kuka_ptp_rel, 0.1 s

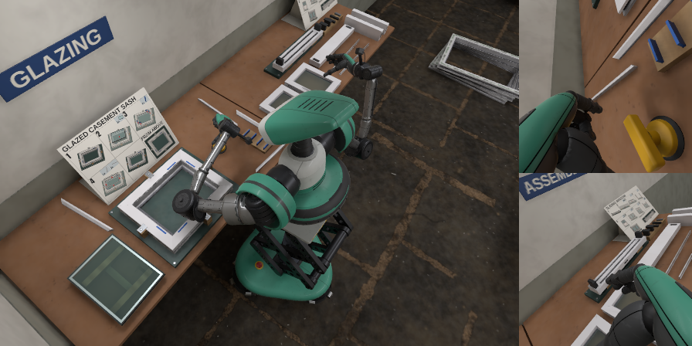R joints -16 29 98 135 81 -91 60, 253 -527 303, 78 35 -52, 41 -91 0, 96, tips 15 -12 123, 21 106 124, 4 106 125, -13 107 122, -28 104 102. L joints 70 25 -68 118 32 -78 4, 492 -47 108, 48 22 -85, -41 91 0, 72, tips 15 12 123, 15 -106 124, 6 -43 74, -10 -40 66, -21 -39 60. Torso joints 202. Base. Camera -185 644 1263, 29 -46 -84, -80 -60 5

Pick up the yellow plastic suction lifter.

L: PTP_REL {A1 -1.06, A2 0.18, A3 -0.81, A4 -0.11, A5 -1.52, A6 0.74, A7 0.56}
L: GRIP(71.4)
